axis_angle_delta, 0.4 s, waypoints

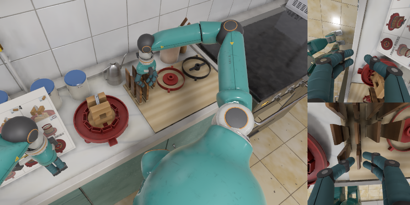R 449 -332 136, 0 -3 -100, -32 -95 3, 16, tips 0 -17 146, 12 16 147, -12 16 147. L 400 166 222, 2 -9 -100, 98 -19 4, 22, tips 0 20 145, 12 -19 147, -12 -19 146. Base. Camera 26 197 924, 33 -48 -81, -77 -64 6

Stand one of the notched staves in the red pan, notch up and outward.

right position: 0.0 0.0 0.0; rotation: 0.28 -0.96 0.06 0.1; gripper: 0.7; thumb: 0.0 0.5 0.0; index: 0.0 -0.5 0.0; middle: 0.0 -0.5 0.0
left position: 0.0 0.0 0.0; gripper: 2.2; thumb: 0.0 0.0 0.0; index: 0.0 0.0 0.0; middle: 0.0 0.0 0.0
